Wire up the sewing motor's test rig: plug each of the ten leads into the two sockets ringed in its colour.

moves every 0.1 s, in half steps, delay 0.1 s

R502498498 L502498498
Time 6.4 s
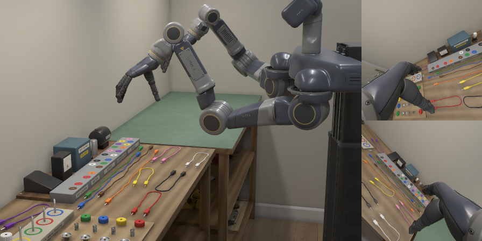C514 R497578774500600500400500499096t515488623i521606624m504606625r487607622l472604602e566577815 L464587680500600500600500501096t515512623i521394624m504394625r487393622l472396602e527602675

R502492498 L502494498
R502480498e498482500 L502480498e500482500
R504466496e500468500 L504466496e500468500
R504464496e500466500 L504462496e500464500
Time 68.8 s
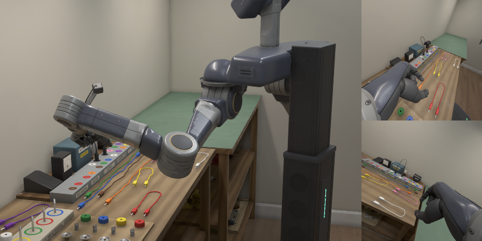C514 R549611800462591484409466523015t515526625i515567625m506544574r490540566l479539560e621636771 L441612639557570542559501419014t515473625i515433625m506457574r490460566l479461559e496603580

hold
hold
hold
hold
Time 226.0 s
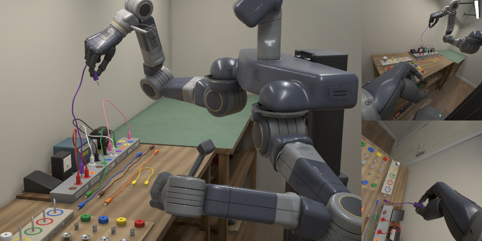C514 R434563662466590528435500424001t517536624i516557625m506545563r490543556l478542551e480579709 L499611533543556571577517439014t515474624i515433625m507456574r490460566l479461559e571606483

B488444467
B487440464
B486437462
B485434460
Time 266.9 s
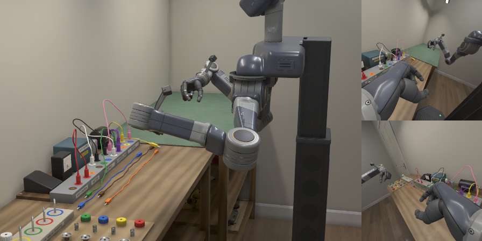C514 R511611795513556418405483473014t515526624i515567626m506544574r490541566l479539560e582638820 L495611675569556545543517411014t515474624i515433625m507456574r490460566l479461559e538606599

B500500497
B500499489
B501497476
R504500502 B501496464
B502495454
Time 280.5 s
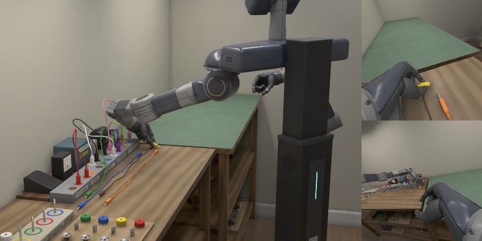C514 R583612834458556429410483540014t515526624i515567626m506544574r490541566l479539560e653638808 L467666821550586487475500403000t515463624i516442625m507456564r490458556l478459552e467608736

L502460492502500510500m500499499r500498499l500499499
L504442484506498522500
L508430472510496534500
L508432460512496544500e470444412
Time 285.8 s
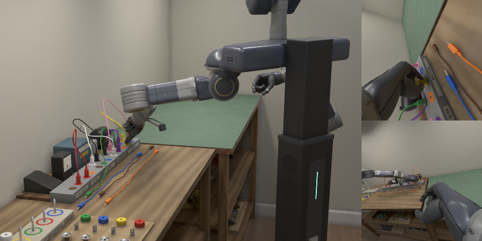C514 R583612834458556429410483540014t515526624i515567626m506544574r490541566l479539560e653638808 L441659805442581508484499401000t511453620i515433626m507454563r490457556l478458551e459592701

Lt510468479i511552470
L500518494t508481490i508540483m500500502r500502502l501501502
L500514498496500500500t506504501i503517496m500502506r500501504l501503504
L502508504498500500500t505518504i501502499m499501506r500502509l501502507
L502504506t504518503i500499499
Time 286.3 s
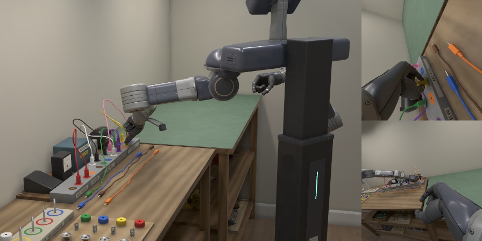C514 R583612834458556429410483540014t515526624i515567626m506544574r490541566l479539560e653638808 L442659806442581508484499401000t512458622i515436626m507456567r490458559l479460554e459592702

L504492506500500500500t502514502i500500499m500500502r500501506l500500504
L510482504t500507501i499497500m500500502r500500504
L516472500t500501500m500500502r500500503
L524458498m500500502r500500501
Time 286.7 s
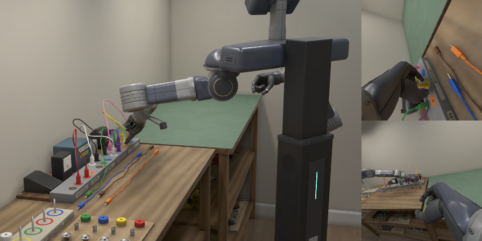C514 R583611834458556429410483540014t515526624i515567626m506544574r490541566l479539560e653638808 L443657807443581508484499401014t515474625i515435625m506456570r490460567l479461559e459592703

L530444494m500500502r500500499
L540434490m500500502e498460498
L548426488t500501500i500499500m500500502e498454498
L550430486e500454496
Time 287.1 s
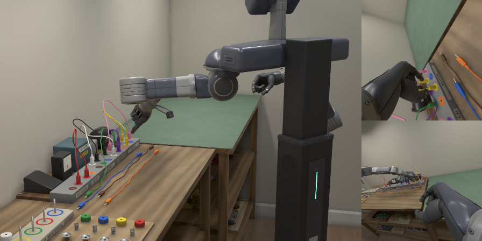C514 R583611834458556429410483540014t515526624i515567626m506544574r490541566l479539560e653638807 L450644806443581508484499401014t515473624i515433625m506456573r490460566l479461559e458585702

L546442486m500500501e502462502
L530464492
L514484496
Lm500500501
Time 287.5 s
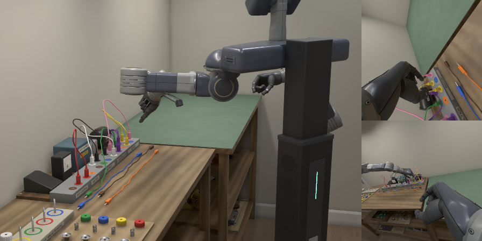C514 R583611834458556429410483540014t515526624i515567626m506544574r490541566l479539560e653638808 L459634804442581508484498401015t515474624i515432625m506456574r490460566l479461559e458577701

hold
hold
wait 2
B500500503
B500500511
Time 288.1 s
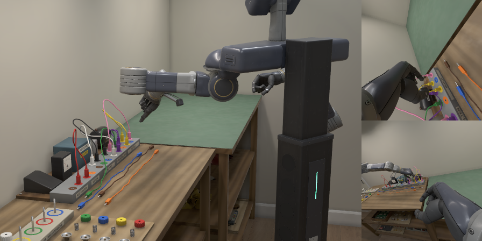C514 R583611834458556429410483540014t515526624i515567626m506544574r490541566l479539560e653638808 L459634804443581508484498401015t515474624i515432625m507456574r490460566l479461559e458577701

B500500523
B500500536
B500500547
B500500556
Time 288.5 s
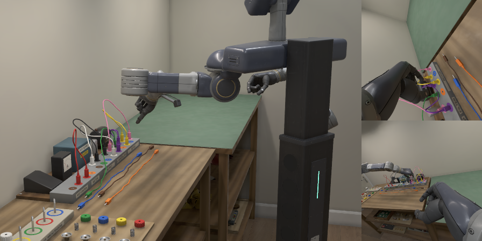C514 R576612833462556426408483534014t515526624i515567626m506544574r490541566l479539560e648638812 L454634796442581504490498400015t515474624i515432625m507456574r490460566l479461559e460577693

B500500563
B500501569
B500501573
B500500575
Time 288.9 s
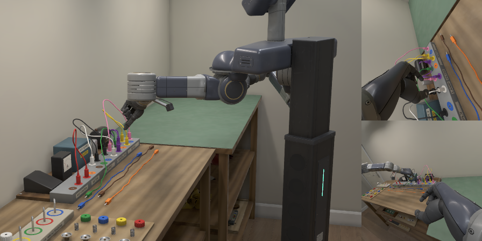C514 R555612829477556421403483516014t515526624i515567626m506544574r490541566l479539560e630638822 L443634769442581493509498400015t515474624i515432625m507456574r490460566l479461559e469577669

B500500574
B500500572
B500500568
B499500561
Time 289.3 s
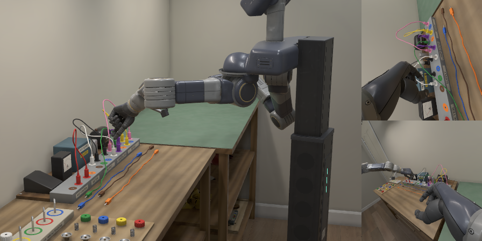C514 R532612819496556418402483493014t515526624i515567626m506544574r490541566l479539560e607638829 L437634735445581480532498405015t515474624i515432625m507456574r490460566l479461559e485577644

B500501553
B500501544
B500500533
B500500521
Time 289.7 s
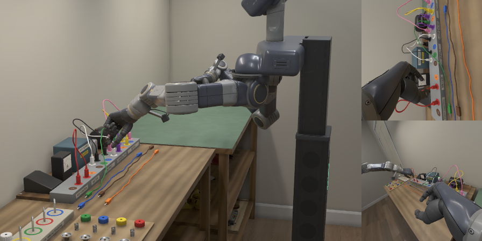C514 R517611808510556418404483477014t515526624i515567626m506544574r490541566l479539560e589638831 L437634709449581472547499412015t515474624i515432625m507456574r490460566l479461559e500577627

hold
hold
hold
hold
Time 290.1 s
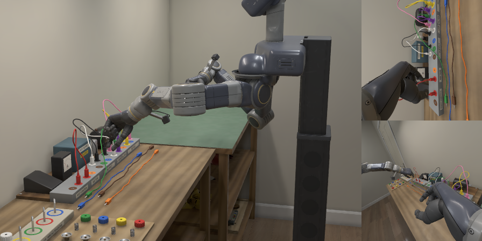C514 R514612806513556418405483473014t515526624i515567626m506544574r490541566l479539560e585638831 L438634704451581470550498414015t515474624i515432625m507456574r490460566l479461559e504577624

hold
L502498500
L502498506502498496500
L506498522508490488500
L508498540514484480500
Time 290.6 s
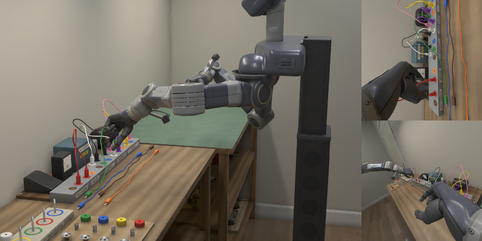C514 R514611806513556418405483473014t515526624i515567626m506544574r490541566l479539560e585638831 L438634704452582470551498414015t515474624i515432625m507456574r490460566l479461559e503577625

L514500566520480472500
L520500590524476468500e448512562
L524504606526476470500e446516574
L526506614526476472500e450522582
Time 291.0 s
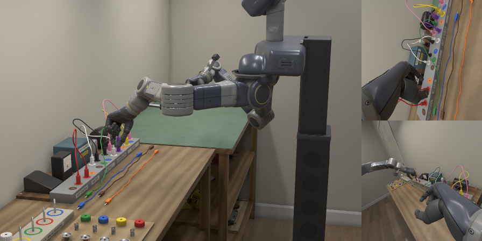C514 R514612806513556418405483473014t515526624i515567626m506544574r490541566l479539560e585638831 L441634719473594477563499422015t515474624i515432625m507456574r490460566l479461559e494579635

L528510616524478476500e456526584
L530512616524480478500e464530584
L530512616524482480500e470528586
L530514614524482482500e478532582
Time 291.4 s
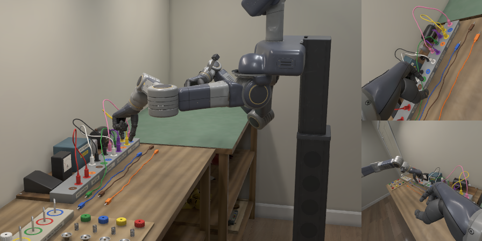C514 R514611806513556418405483473014t515526624i515567626m506544574r490541566l479539560e585638831 L448637745496600493575499434015t515474624i515432625m507456574r490460566l479461559e484584653

L528516614526482484500e484534586
L528516614526482484500e492536582
L530522612526480484500e498538582
L530524610528480486500e504538582
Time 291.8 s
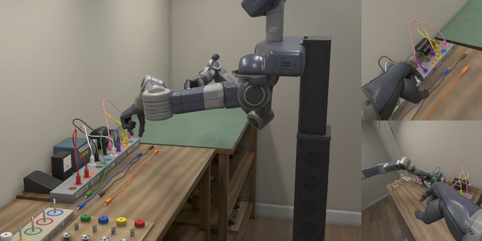C514 R514612806513556418405483473014t515526624i515567626m506544574r490541566l479539560e585638831 L454641772509599512583499445015t515474624i515432625m507456574r490460566l479461559e480592672

L530528610532480486500e512548574
L528532608534478486500e518550570
L526540598536476486500e524554562
L524544588538476488500e530562552
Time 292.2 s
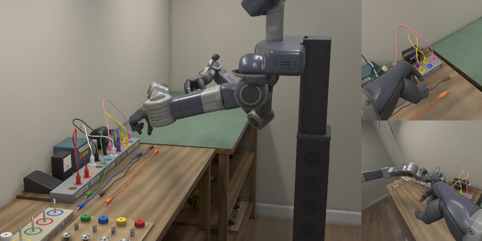C514 R514612806513556418405483473014t515526624i515567626m506544574r490541566l479539560e585638831 L461647798517592535591499459015t515474624i515432625m507456574r490460566l479461559e482601689

L520548564536478490500e532564536
L514550542530482492500e530558522
L506544520518490496500
L504536504508496500500
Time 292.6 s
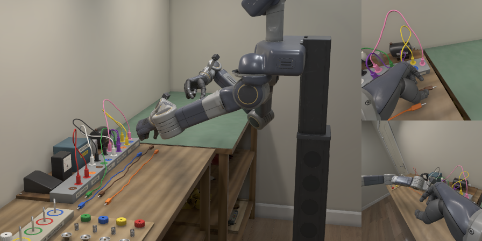C514 R514612806513556418405483473014t515526624i515567626m506544574r490541566l479539560e585638831 L465657815517578560597499474015t515474624i515432625m507456574r490460566l479461559e489614698

L502520498
L502508498
L500500498
hold
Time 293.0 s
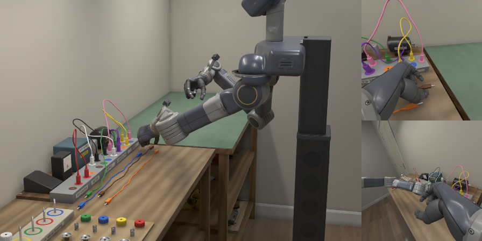C514 R514612806513556418405483473014t515526624i515567626m506544574r490541566l479539560e585638831 L465663816516576563597500475015t515474624i515432625m507456574r490460566l479461559e491618699

hold
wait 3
L502500500502502500500
L500502502502506500500t500498500i500502500
L498512508500512500500t500493499i501506499m500500499r500500499
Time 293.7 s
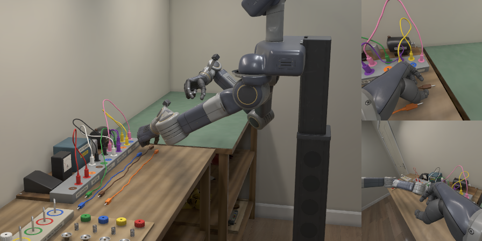C514 R514612806513556418405483473014t515526624i515567626m506544574r490541566l479539560e585638831 L465663816516576563597500475015t515474624i515432625m507456574r490460566l479461559e491618699

L496518512500518500500t500498500i500502500m499500500r499500500
L498520508502514500500t500495499i500504499r500500499
L498518502502506500500t501488497i502512497m500500497r500500497l500500498
L502514498t500498500i500502500m501500500r501500500l500501500
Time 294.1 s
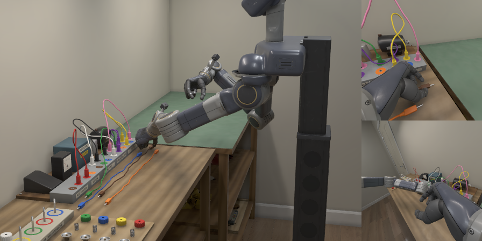C514 R514612806513556418405483473014t515526624i515567626m506544574r490541566l479539560e585638831 L464666818523575562594500465009t515470624i515436625m506456574r490460566l479461559e491617701

L504506498t501492498i501507498m500500498r500500499l500500499
Lt499508502i498493502m500500502r500500502l500500502
Lt499509502i499493502
Lt499510502i499492502
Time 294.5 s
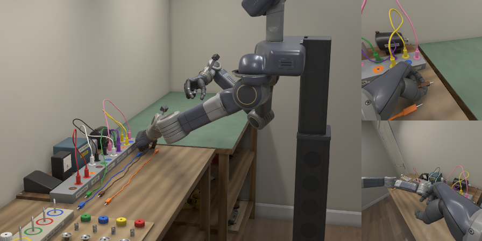C514 R514612806513556418405483473014t515526624i515567626m506544574r490541566l479539560e585638831 L465669819523575562593500464002t516465623i516440624m506456573r490460565l479461558e491617701

Lt499502501i500503501
Lt499499500
Li500507500
Li501509499
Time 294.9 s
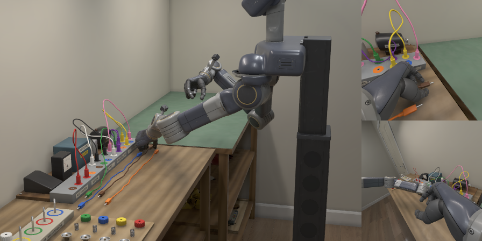C514 R514612806513556418405483473014t515526624i515567626m506544574r490541566l479539560e585638831 L465668819523575562593500464010t516472625i515437626m506456574r490460566l478461560e491617701

Li501508499
Li501508500
Lt500494499i501506498
Lt501482494i503515493m500500497r500500497l501500498
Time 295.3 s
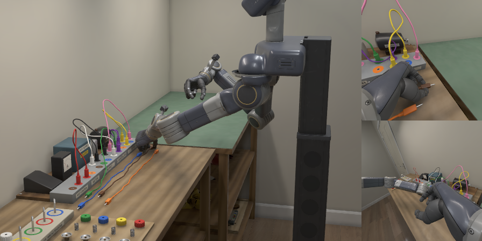C514 R514612806513556418405483473014t515526624i515567626m506544574r490541566l479539560e585638831 L465668819523575562593500464005t516470625i516445626m506456574r490460566l478461560e491617701

Lt502472489i505524487
Lt502470488i505526486m500500497r500500497l501500497
Lt500479493i503520491m500500497r500500497l501500497
Lt500483494i503516493m500500497r500500497
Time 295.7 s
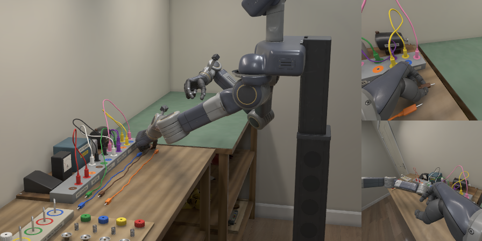C514 R514612806513556418405483473014t515526624i515567626m506544574r490541566l479539560e585638831 L465668819523575561593500464001t516468624i517447625m506456571r490460564l479461558e491617701

Lt500485495i502514494m500500497r500500497l500500498
Lt500483495i501517493m500500497r500500497l500500498
Lt501481493i502519491m500500497l500500498
Lt501478491i504522489m500500497r500499497l500499498
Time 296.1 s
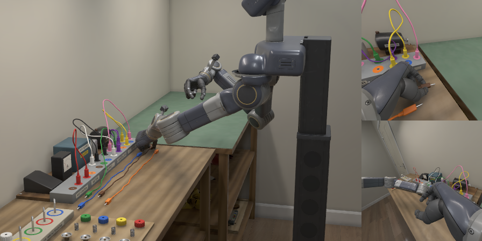C514 R514612806513556418405483473014t515526624i515567626m506544574r490541566l479539560e585638831 L465668819523575561593500464002t516468624i516446625m506456568r491460560l479461555e491617701

Lt502475490i505525487m500500497l500499498
Lt500482494i503517492m500500497l500499498
Lt500488496i502511495m500499498r499499498
Lt500483495i501516493l500499499
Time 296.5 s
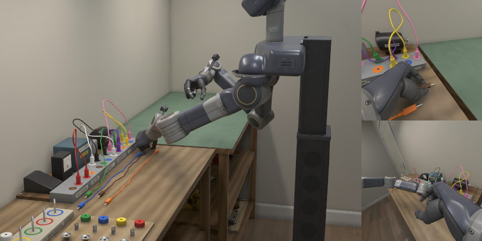C514 R514612806513556418405483473014t515526624i515567626m506544574r490541566l479539560e585638831 L465668819523575561593500464001t516468624i518447625m506456564r491459557l479460552e491617701

L500496498t501480493i499519491r499499499
L500486494498502500500t502478492i502522489r500498500e492484500
L500470490496504502500t502480493i502520491e484472494
L498452476490512506500t503488496i502512495m500500499r500499499
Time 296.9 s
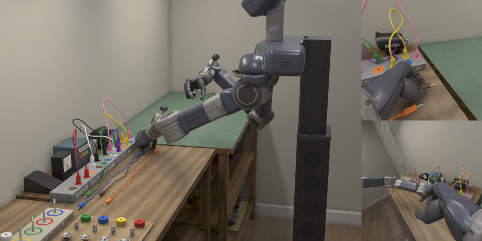C514 R514612806513556418405483473014t515526624i515567626m506544574r490541566l479539560e585638831 L464668818524576561593500464002t515467624i517446625m506455563r490458556l478459551e491616701

L496442454480522510500
L490440428472530514500t503485495i502515493
L488446408468534518500t502482494i502518492
L486450394470536522500t503479492i502521490m500500501e474440430
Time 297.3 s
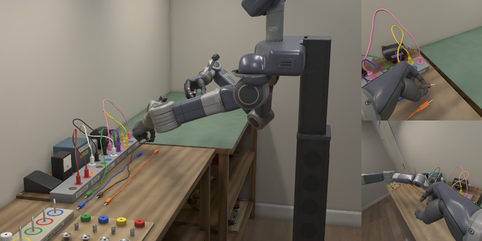C514 R514612806513556418405483473014t515526624i515567626m506544574r490541566l479539560e585638831 L463657808526585546587500451002t516468624i518446625m507455562r490457556l478459551e484605694

L482456384472536522500t503476491i502523488e480442424
L478462380472534522500t504474490i504526487e490452416
L476466380474532524500t504473489i505527486e498460416
L474470382476534526500e504462420
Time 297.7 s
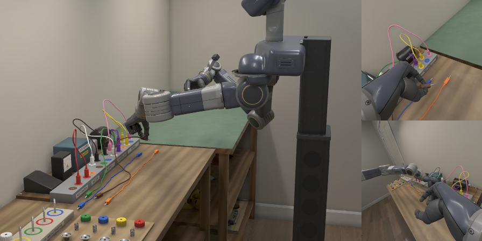C514 R514612806513556418405483473014t515526624i515567626m506544574r490541566l479539560e585638831 L458648783519596520572501430002t516467624i517447625m507455563r490457555l478459551e480593676

L470472382478534528500e512470416
L464476386480534532500e516476424
L460480394480536534500e520476428
L456484408482536534500t504475490i504523488e522480436
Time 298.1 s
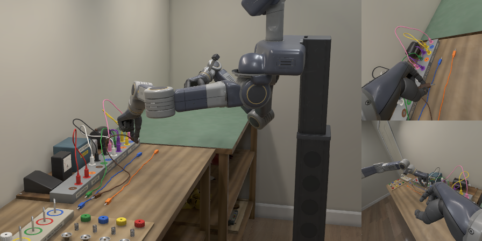C514 R514612806513556418405483473014t515526624i515567626m506544574r490541566l479539560e586638831 L451642757499600501552501414002t516467624i516447625m507455563r490457555l478459551e483586657

L454488422484536536500t504484494i503515493m500500499
L454494438486538538500t503488497i502511496
L456498452490538538500i501512495
L456502466494536538500
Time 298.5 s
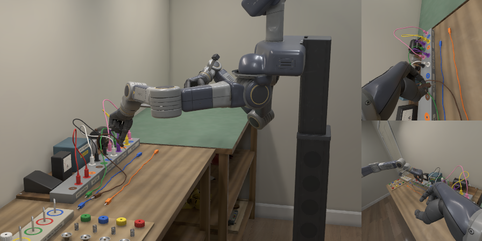C514 R514612806513556418405483473014t515526624i515567626m506544574r490541566l479539560e585638831 L439640739471595493526501403002t517468624i518446625m507455562r490457555l478459551e488584645

L458506478496536540500e514522478
L462512486498536540500
L466516492502536540500t501486495i502513495m500500501
L474524496504532536500
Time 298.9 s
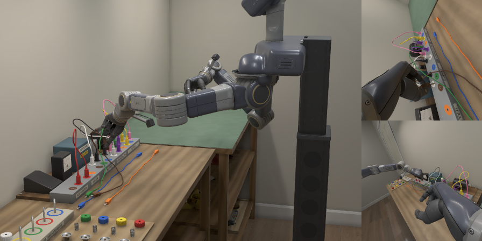C514 R514612806513556418405483473014t515526624i515567626m506544574r490541566l479539560e585638831 L429641734443582502498501400003t517468624i516446625m507455562r490457555l478459551e491589639

L482532498504528530500t501487496i502512496
L490534498504520522500t501488496
L496534500502510512500i502513495
L500526500e502518506
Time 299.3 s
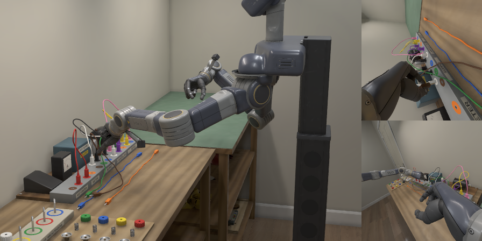C514 R514612806513556418405483473014t515526624i515567626m506544574r490541566l479539560e585638831 L423647734428568518477501403002t517467624i516446626m507455563r490457555l478459551e496603637

L502514500
hold
hold
hold
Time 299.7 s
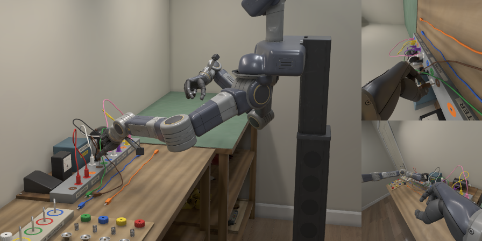C514 R514612806513556418405483473014t515526624i515567626m506544574r490541566l479539560e585638831 L423651734427566518476501403002t517468624i516446625m507455563r490457555l478459551e496605637

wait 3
L504504498500502506500
L504510500500502510500
L504510500500500508500
L502506498
